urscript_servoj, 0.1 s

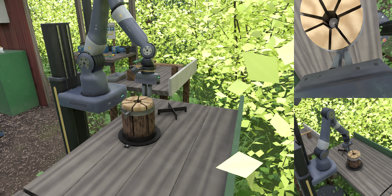R joints -5 27 114 -16 41 -73, 386 -9 146, 0 -18 -98, -100 -2 0, 12. Torso joints 512. Base. Camera 808 -784 497, -44 82 -37, 89 46 -4
servoj([-0.0959, 0.4689, 1.9926, -0.2831, 0.7132, -1.2729])
rq_move(228)
set_torso([0.512])
set_base([0.000, 0.000, 0.0000])

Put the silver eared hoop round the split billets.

servoj([-0.0957, 0.4722, 1.9938, -0.2850, 0.7095, -1.2709])
rq_move(177)
set_base([0.000, 0.000, -0.0001])
